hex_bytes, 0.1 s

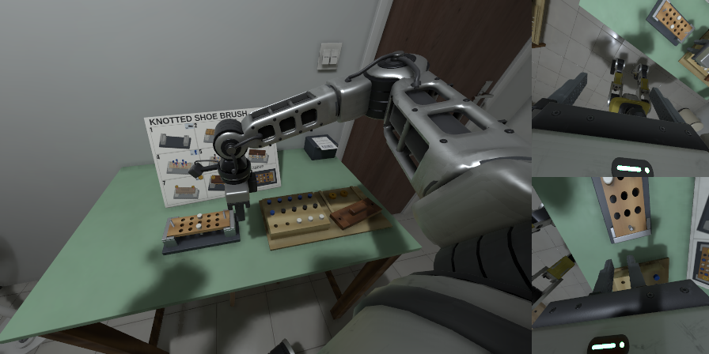R -67 363 303, -1 100 0, -19 0 98, 25. L -270 65 60, 0 100 0, 86 0 52, 110. Base. Head -31 39. Camera 471, 0 63 78, 100 0 0

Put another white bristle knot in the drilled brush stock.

6B57E381B800800800C6D800800800800800800000800800800800800
